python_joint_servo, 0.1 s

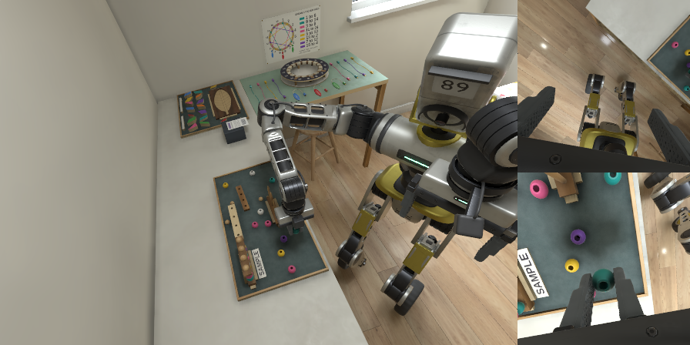R joints 110 48 -114 113 -82 76 -2, 409 -195 126, 1 0 -100, -89 45 0, 24. L joints 157 20 -126 77 -31 103 -137, 382 130 466, 0 0 -100, 0 -100 0, 110. Torso joints 382. Base. Camera 719 132 891, -38 -58 -72, -73 66 -15
right.servo_j([1.914, 0.838, -1.998, 1.966, -1.425, 1.326, -0.039])
right.gripper.move(0.024)
left.servo_j([2.744, 0.355, -2.201, 1.344, -0.540, 1.796, -2.397])
left.gripper.move(0.110)
torso.move(0.382)
base.move(0.000, 0.000, 0.000)

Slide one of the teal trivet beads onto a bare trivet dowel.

right.servo_j([1.992, 0.997, -1.983, 2.003, -1.390, 1.432, -0.154])
right.gripper.move(0.016)
